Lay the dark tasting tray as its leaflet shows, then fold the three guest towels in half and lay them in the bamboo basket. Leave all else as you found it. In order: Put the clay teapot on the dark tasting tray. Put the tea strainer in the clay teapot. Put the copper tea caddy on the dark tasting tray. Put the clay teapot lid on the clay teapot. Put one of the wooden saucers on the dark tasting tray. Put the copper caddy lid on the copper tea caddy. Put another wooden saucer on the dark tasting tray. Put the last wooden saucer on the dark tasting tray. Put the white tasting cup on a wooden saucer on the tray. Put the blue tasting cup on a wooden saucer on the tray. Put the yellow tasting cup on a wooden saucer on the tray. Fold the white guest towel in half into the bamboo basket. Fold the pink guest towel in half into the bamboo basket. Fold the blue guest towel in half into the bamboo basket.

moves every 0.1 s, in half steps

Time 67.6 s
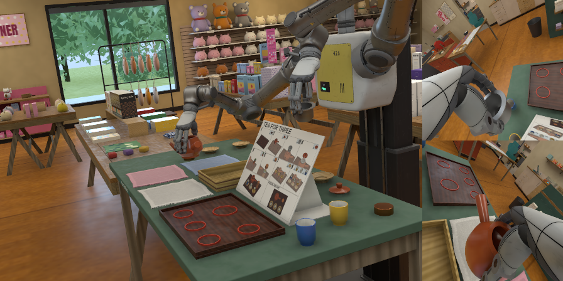C512 R464600711500600501453501412104t508486631i526614634m507612636r489608632e536577789 L559550584500600500547500588060t513486634i526411636m508409635r489453560e627463550

Rt494524503m500487501r500495501 Lt496490499
Rt494523503i498482505 Lt496490499i500504500
Rt494523503 Lt496490499
Rt494523503r501496501 Lt496490499
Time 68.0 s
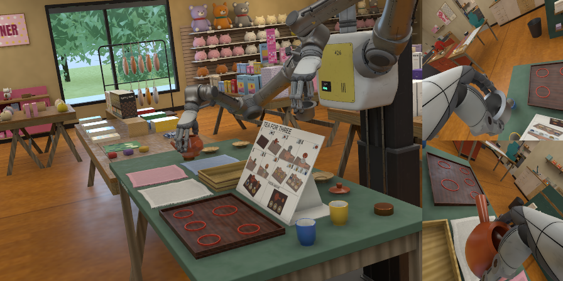C512 R465599711500600500453500412104t508486631i526616633m507612636r489608632e536577789 L560550585500600500547500588060t513486634i526411636m508409635r489453560e627463550

Rt494524503m501487501 Lt496490499
Rt493523503i497481505 Lt496490499
Rt493523503 Lt496490499
Rt493523503 Lt496490499
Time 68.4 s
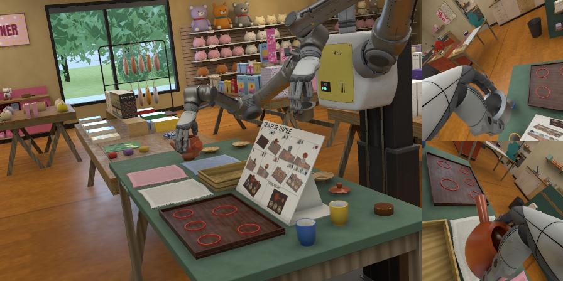C512 R464600711500600500453500412104t508486631i526617633m507612636r490608632e536577789 L560550585500600500547500588060t513486634i527411636m508408635r489453560e627463550

Rt493524503r500497500 Lt496490499
Rt494524503r500498500e492474517 Lt496490499
Rt494524503e483434542 Lt496490499
R502494499t494524503r501497500e478410551 Lt496490499
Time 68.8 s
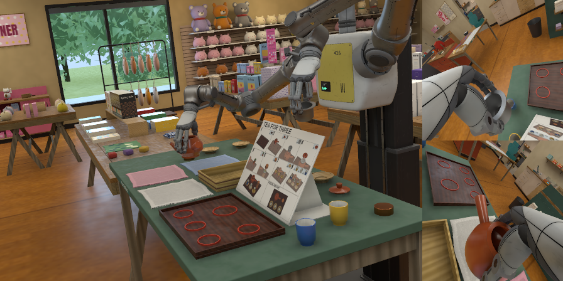C512 R464600711500600501453501412104t508485631i526617633m507611636r489608632e535571793 L559550585500600500547500588060t513486634i527411636m508408635r489453560e626463550

Rt494524503e476404545 Lt496490499
Rt494524503e476402536 Lt496490499
Rt494524503i497480505r500496501e479404527 Lt496490499
R503494501t494524503e478408516 Lt496490499
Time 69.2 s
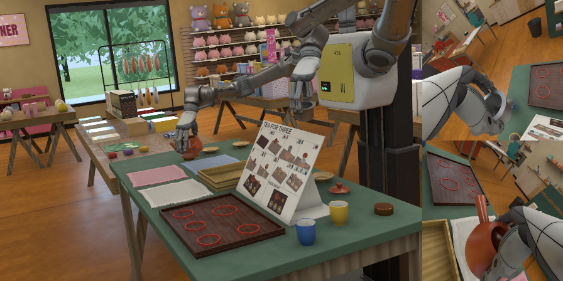C512 R464600711500600501453501412104t508485631i526617633m507611636r490608632e530550801 L560550585500600500547500588060t513486634i527411636m508408635r489453560e627463550

Rt494524503e481412510 Lt496490499
Rt494524503m500489500r501497500e482420503 Lt496490499
Rt494524503e481424495 Lt496490499
Rt494524503e481424491 Lt496490499
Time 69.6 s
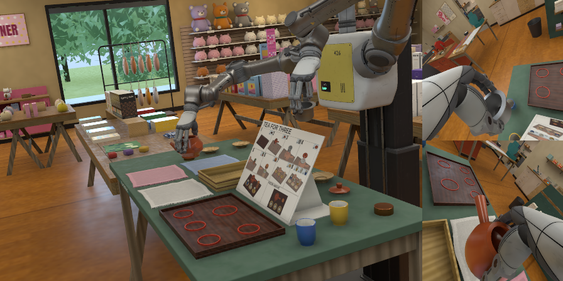C512 R464600711500600501453501412104t508485631i526617633m507611636r490607632e527533803 L560550585500600500547500588060t513486634i527411636m508408635r489453560e627463550

Rt494524503e481432486 Lt496490499
Rt494524504r500496501e484438487 Lt496490499
R503496501t494524504m501489501e487440484 Lt496490499
Rt494524504e484444478 Lt496490499
